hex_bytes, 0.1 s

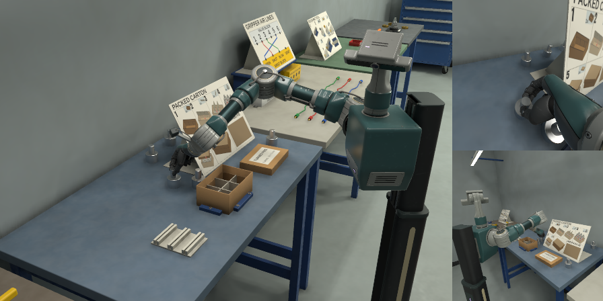R -184 815 1533, -43 90 -8, -21 -1 98, 16, tips 15 32 123, 23 64 125, 6 64 124, -10 40 63, -21 40 57. Base. Camera 878, 0 43 90, 100 0 0

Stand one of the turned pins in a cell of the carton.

8107FF7DC800800800FC28008087F48008008008027F27FD8008008008068077F3800800800
